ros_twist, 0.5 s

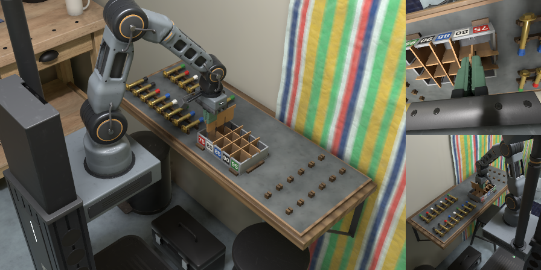R 394 -95 143, 0 1 -100, 2 100 1, 2. Base. Camera -535 -1077 1216, 51 56 -65, 74 -67 1

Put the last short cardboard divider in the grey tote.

twist: {linear: {x: 0.000, y: -0.001, z: -0.053}, angular: {x: -0.01, y: -0.01, z: 0.01}}
gripper: {position: 0.000}
cmd_vel: {linear: {x: 0.000, y: 0.000}, angular: {z: 0.000}}
